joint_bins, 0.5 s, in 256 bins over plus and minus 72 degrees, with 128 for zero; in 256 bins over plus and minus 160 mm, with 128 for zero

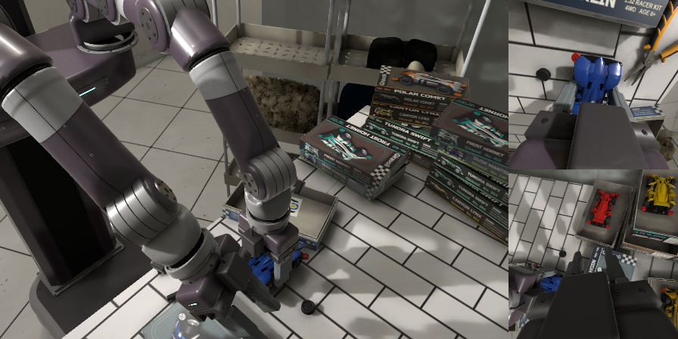R joints -13 57 16 59 45 11 -54, 699 -16 139, 59 27 -77, 41 -91 0, 42. L joints -8 76 0 58 0 46 -85, 596 112 31, 0 0 -100, -100 5 0, 58. Torso joints 730. Camera 893 -230 670, -51 54 -67, 73 68 -1

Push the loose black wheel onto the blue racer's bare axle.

121 139 118 129 118 123 143 113 136 99 134 156 136 126 123 131 128
